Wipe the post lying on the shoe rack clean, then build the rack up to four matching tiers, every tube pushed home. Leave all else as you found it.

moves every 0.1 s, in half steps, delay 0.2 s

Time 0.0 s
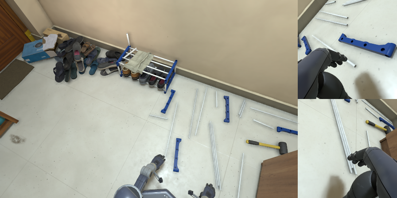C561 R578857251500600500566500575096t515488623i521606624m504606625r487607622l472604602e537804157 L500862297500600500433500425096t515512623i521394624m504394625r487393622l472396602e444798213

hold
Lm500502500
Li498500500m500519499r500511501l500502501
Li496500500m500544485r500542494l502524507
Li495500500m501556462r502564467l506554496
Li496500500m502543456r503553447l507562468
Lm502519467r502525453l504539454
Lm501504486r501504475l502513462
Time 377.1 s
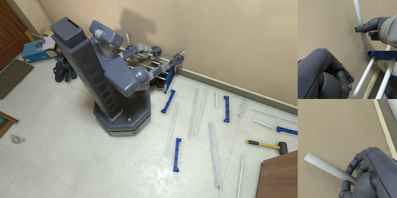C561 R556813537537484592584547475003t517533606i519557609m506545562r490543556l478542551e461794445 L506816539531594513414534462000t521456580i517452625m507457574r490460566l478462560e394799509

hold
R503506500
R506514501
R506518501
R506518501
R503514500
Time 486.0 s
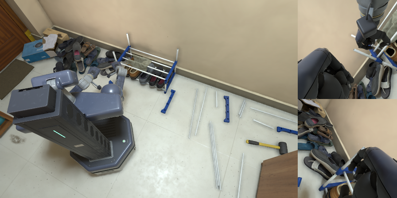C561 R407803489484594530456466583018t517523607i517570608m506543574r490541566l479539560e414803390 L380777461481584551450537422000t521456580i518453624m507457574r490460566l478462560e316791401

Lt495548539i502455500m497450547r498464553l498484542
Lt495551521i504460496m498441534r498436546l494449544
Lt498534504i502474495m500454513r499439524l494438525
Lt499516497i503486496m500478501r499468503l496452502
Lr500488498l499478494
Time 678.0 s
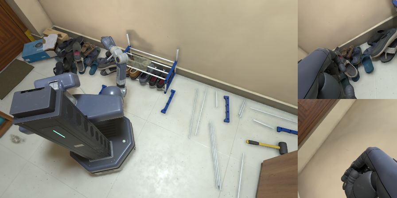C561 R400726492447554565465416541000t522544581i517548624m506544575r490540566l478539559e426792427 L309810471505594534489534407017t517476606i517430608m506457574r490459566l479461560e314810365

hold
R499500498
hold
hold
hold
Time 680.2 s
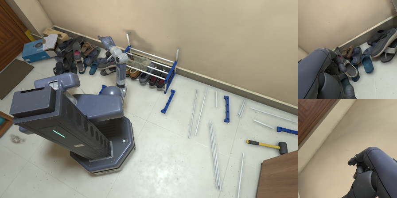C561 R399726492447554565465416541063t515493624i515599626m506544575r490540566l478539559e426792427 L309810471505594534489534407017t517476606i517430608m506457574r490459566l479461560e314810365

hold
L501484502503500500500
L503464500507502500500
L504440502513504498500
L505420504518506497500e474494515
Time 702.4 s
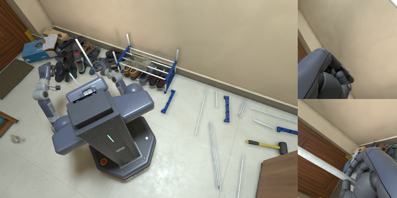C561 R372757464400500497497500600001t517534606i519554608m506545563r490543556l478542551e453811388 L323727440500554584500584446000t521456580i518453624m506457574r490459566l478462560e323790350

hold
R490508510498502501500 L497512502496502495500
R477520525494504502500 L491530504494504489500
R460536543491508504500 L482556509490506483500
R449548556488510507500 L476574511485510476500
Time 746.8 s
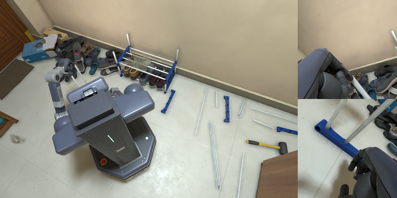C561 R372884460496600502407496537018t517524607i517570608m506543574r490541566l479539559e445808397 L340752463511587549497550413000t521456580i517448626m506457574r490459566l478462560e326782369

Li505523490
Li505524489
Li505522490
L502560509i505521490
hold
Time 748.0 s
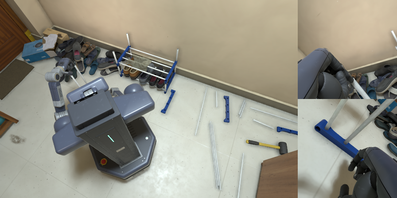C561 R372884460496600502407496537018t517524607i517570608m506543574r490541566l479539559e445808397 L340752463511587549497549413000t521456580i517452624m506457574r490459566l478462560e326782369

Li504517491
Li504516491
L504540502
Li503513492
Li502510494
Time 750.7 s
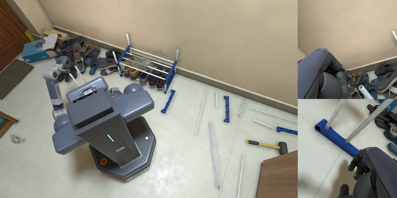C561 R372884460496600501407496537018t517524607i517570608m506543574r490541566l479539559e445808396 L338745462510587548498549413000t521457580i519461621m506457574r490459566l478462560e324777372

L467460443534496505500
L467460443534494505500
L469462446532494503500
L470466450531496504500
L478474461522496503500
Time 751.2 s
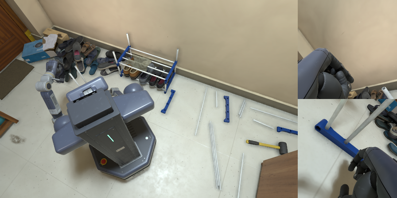C561 R372884460496600501407496537018t517524607i517570608m506543574r490541566l479539559e445808396 L329732448504569572500572431000t521456580i517453624m506457574r490459566l478462560e324786360

L486482475516498501500
L494490489508500501500
hold
hold
hold
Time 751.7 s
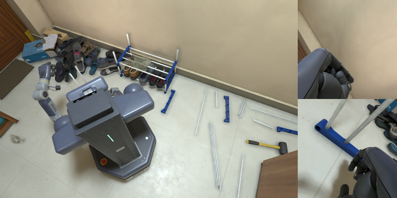C561 R372884460496600501407496537018t517524607i517570608m506543574r490541566l479539559e445808396 L323725439500554584500584446000t521456580i517452624m506457574r490459566l478462560e327791355

hold
hold
L503500500
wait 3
B500496496
B499485485
B498470469
B496456455
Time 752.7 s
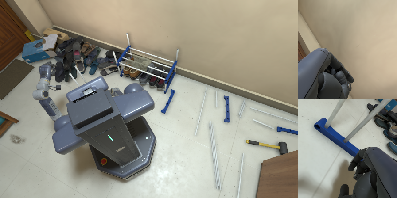C561 R375884461497600502407496537018t517524607i517570608m506543574r490541566l479539559e446808397 L325726441501554584499584446000t521456580i517452624m506457574r490459566l478462560e327791355

B495448447
B494446444
B495450447
B496459456
B497471470
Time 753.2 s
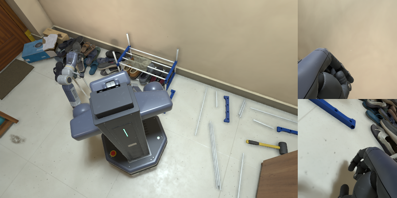C561 R422884478497600502416496554018t517524607i517570608m506543574r490541566l479539559e477808401 L371726467516554582489584447000t521456580i517452624m506457574r490459566l478462560e354791380

B499486486
hold
hold
hold
hold
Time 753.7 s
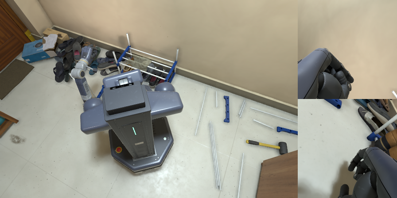C561 R442884482497600502420496560018t517524607i517570608m506543574r490541566l479539559e496808401 L390726475522554581485584448000t521456580i517452624m506457574r490459566l478462560e370791392

R508496497502506499500t500502500i500497500
R518494494504512495500t500502499i500498499
R532490489504518492500t500507498i501493498m500500498r500500498l500501498
R544486485506526488500t499501499i500498499m500501500r500499500l500501500
R550484483508532487500t500505499i501495499m500500498r500500498l500500499
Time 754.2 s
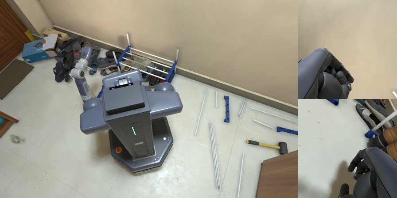C561 R445883481500600504424497565015t517526606i517568607m506543574r490541566l479539559e497809399 L390726475522554581485584448000t521456580i517452624m506457574r490459566l478462560e370791392

R551482484509532486500t500498501i500502501m500500502r500500501l500500501
R552482483509534486500m500500501
R552482483509534486500i499503501
R554484485509534486500
R554484485509534486500
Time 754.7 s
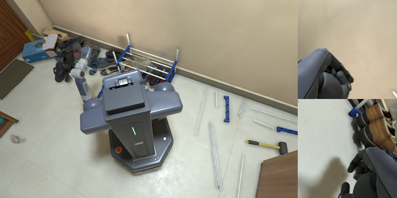C561 R459879477514599510446499584012t517528606i518566607m506543574r490540566l478539559e504811385 L390726475522554581485584448000t521456580i517452624m506457574r490459566l478462560e370791392

R554482485509534486500
R551482484509534486500
R551484484509534486500
R554482485506534485500
R554484485506534485500
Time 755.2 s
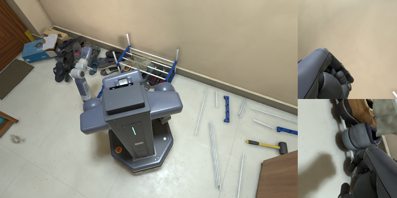C561 R474874472530595511475496597013t517527606i517567607m506544574r490540566l478539559e510812379 L390726475522554581485584448000t521456580i517452624m506457574r490459566l478462560e370792392

R552484486509532486500
R552484483509532486500
R554484485508534484500
R554484485508534484500
R552484486508534487500
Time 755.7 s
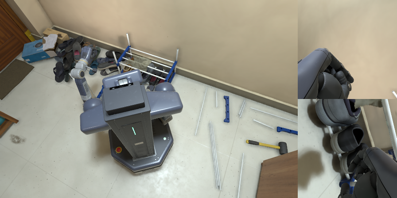C561 R490869468546589507506489599013t517527606i517567607m506544574r490540566l478539559e513812377 L390726475522554581485584448000t521456580i517452624m506457574r490459566l478462560e370792392

R554484485508534487500
R555484486509534486500
R559488485509534488500
R564494482508534494500
R573502477508532501500
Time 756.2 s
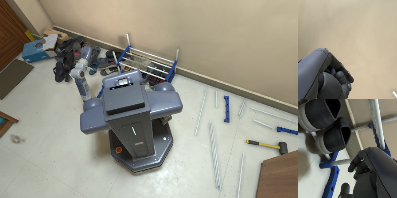C561 R505864464557582497535479591013t517527606i517567607m506544574r490540566l478539559e512812378 L390726475522554581485584448000t521456580i517452624m506457574r490459566l478462560e370791392

R582508476510532507500
R585512473513532510500
R583514474513532510500
R585514473513534510500
R587516472512534513500
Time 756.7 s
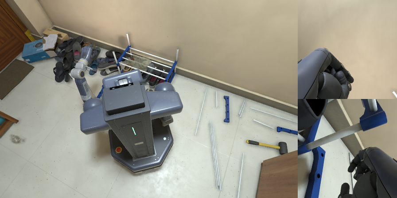C561 R527866457551585488563473573013t517527606i517567607m506544574r490540566l478539559e514811374 L390726475522554581485584448000t521456580i517452624m506457574r490459566l478462560e370792392

R587514472512532513500
R587514472513532510500
R585514473513532510500
R587516472511532512500
R587514472514532512500
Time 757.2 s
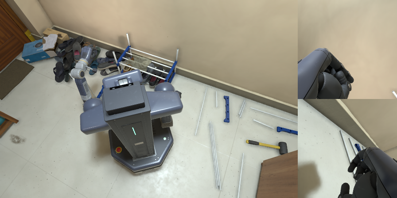C561 R550871449536592484585475546013t517527606i517567607m506544574r490540566l478539559e515810369 L390726475522554581485584448000t521456580i517452624m506457574r490459566l478462560e370792392

R585514473514534512500
R585514473513534510500
R585514470513532510500
R585514470513532510500
R587514472513532510500
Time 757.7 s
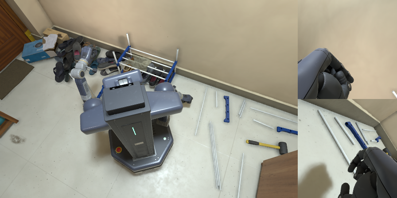C561 R573875442520597487597482514013t517527606i517567607m506544574r490540566l478539559e509811372 L390726475522554581485584448000t521456580i517452624m506457574r490459566l478462560e370792392

R587514472513532510500e479494599
R585514470513532510500
R581514474511530512500
R576512475510528510500
R558506481509522506500
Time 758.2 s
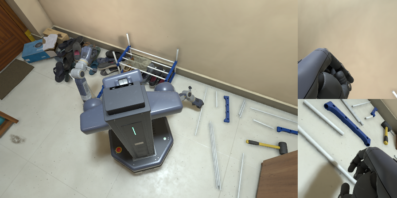C561 R596880434505600495598494481013t517527606i517567607m506544574r490540566l478539559e504810395 L390726475522554581485584448000t521456580i517452624m506457574r490459566l478462560e370791392

R539502488504514502500
R519500496501506502500
hold
hold
hold
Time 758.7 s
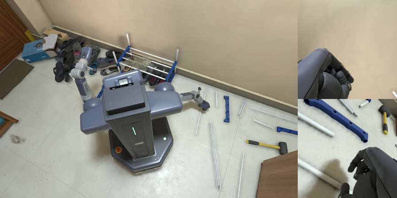C561 R608882430499600500594501467013t517527606i517567607m506544574r490540566l478539559e514806410 L390726475522554581485584448000t521456580i517452624m506457574r490459566l478462560e370791392

hold
hold
R500496500
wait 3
R498512501
R498528501
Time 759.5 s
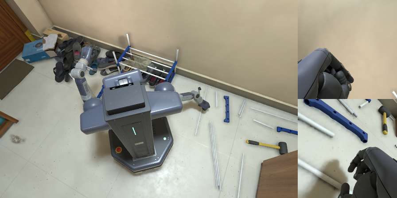C561 R608882430499600500594500467013t517527606i517567607m506544574r490540566l478539559e514806410 L390726475522554581485584448000t521456580i517452624m506457574r490459566l478462560e370791392

R500542503502502499500
R501552504
R500550503
R500542500
R500530500
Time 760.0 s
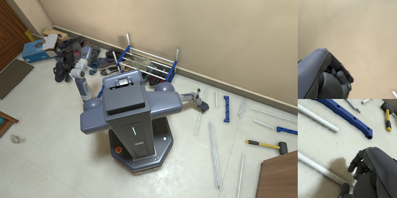C561 R607891431500600500594500466013t517527606i517567607m506544574r490540566l478539559e518805411 L390726475522554581485584448000t521456580i517452624m506457574r490459566l478462560e370791392

R500518500
R500506500499500498500
Rt500504500i500497501
Ri500496501
Rt501505500
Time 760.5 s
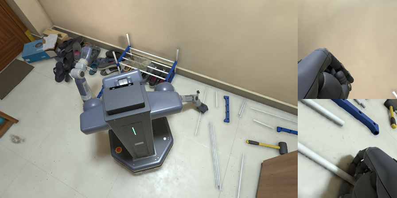C561 R608897431500600500594500466013t517527606i517566607m506544574r490540566l478539559e523804411 L390726475522554581485584448000t521456580i517452624m506457574r490459566l478462560e370791392

Ri501496500
Ri500496500
Rt500502500i500496500
Rt500497501i500496501
Ri500496501
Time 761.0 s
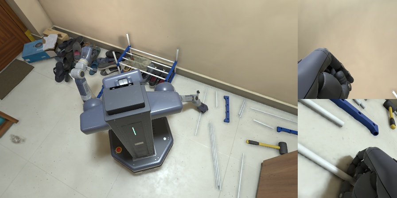C561 R608897431501600500594499466007t517531606i518563607m506544574r490540566l478539559e523804411 L390726475522554581485584448000t521456580i517452624m506457574r490459566l478462560e370792392

Ri500496500
Rt500498500i501495500
Ri501495500
hold
Ri500495500
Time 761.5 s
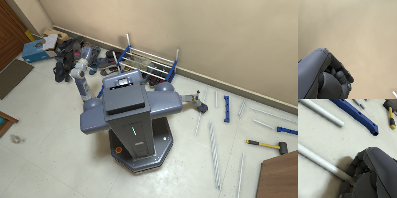C561 R608897431501600500594499466007t517529606i518560608m506544574r490540566l478539559e523804411 L390726475522554581485584448000t521456580i517452624m506457574r490459566l478462560e370791392

Ri500495500
R494506499
Ri500495500
Ri501495500
Rt501508497i502493496m500500499r500500499l501500499
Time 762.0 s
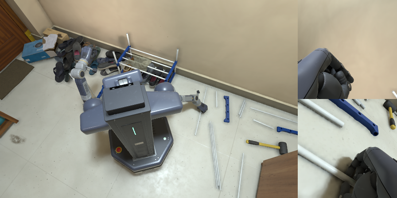C561 R608897431501600500594499466006t517528606i519556608m506544574r490540566l478539559e523804411 L390726475522554581485584448000t521456580i517452624m506457574r490459566l478462560e370791392

Rt502516493i503487491m500500497r500500497l501500498
Rt502521490i503483487l501500497
Rm500500497r500500497
Rt502518490i504482488m500500497r500500497l500500498
Rm500500497l500500498
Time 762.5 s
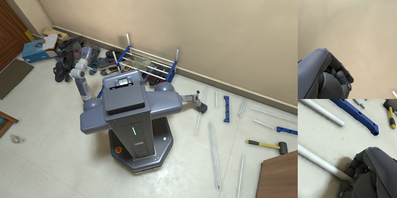C561 R608897431501600500594499466001t518533605i519554607m507544572r490540564l479540557e523804411 L390726475522554581485584448000t521456580i517452624m506457574r490459566l478462560e370791392

Rm500500497r500500497l500500498
hold
R498504497i504481487m500500497r500501497l500501498
R498496497
R496484498
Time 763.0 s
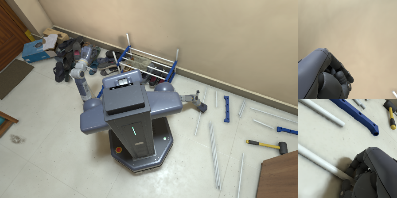C561 R608897431501600500594499467000t518534606i519554608m507544567r490540560l479540554e522804411 L390726475522554581485584448000t521456580i517452624m506457574r490459566l478462560e370791392

R496462501501500502500i504480485m500501497r500501498l500501498
R491446504501498502500
R474442512504494505500
R457442525506490508500r499501499e446510481
R439444536507486510500e445512471
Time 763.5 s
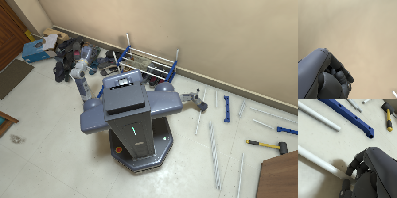C561 R606889432500600501595500467000t518534606i519555608m507545563r490542557l478541551e516805410 L390726475522554581485584448000t521456580i517452624m506457574r490459566l478462560e370791392

R429448542508482511500
R424450545510482513500
R421448545511482514500
R421448545511482514500
R422448546511482514500
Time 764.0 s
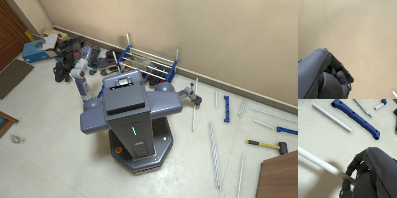C561 R585872444489599509598513484000t518534606i519555608m507545563r490542556l478541551e502810397 L390726475522554581485584448000t521456580i517452624m506457574r490459566l478462560e370791392

R421450548511482514500
R421450545509482516500
R423448544509482516500
R421446542511482514500
R424442535514484515500
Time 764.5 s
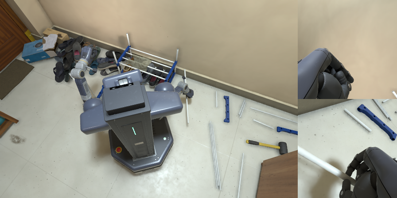C561 R565859456476596514597524500000t518534606i519555608m507545563r490542556l478541551e502811388 L390726475522554581485584448000t521456580i517452624m506457574r490459566l478462560e370791392

R426438528516484515500
R426434521516484515500
R426432518516486515500
R428430517518486517500
R426430516518486517500
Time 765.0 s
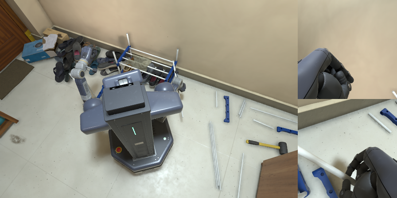C561 R544842464461590523592535520000t518534606i519555608m507545563r490542556l478541551e504812381 L390726475522554581485584448000t521456580i517452624m506457574r490459566l478462560e370791392

R426430516519488516500
R428430517519488516500
R428430517518486517500
R428430517518486517500
R428430517519486516500
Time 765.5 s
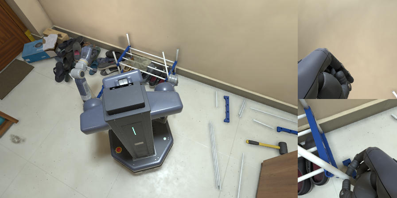C561 R523823469446578531583542537000t518534606i519555608m507545563r490542556l478541551e506812379 L390726475522554581485584448000t521456580i517452624m506457574r490459566l478462560e370791392

R428430517518486514500
R428430517518486514500t502516490i505479484
R426432518519484516500e467494533
R428432517518486517500e463492533
R428432517519486516500i505480485
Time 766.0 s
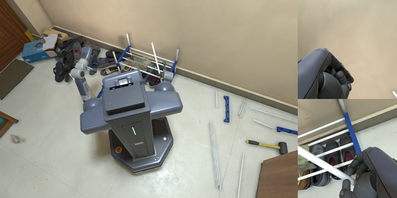C561 R502803474432564536571545555000t518534606i519555608m507545563r490542556l478541551e501811385 L390726475522554581485584448000t521456580i517452624m506457574r490459566l478462560e370791392

R429436516521486514500
R431440515524486515500
R432446514526486515500
R434452512529484515500
R436456511529486515500
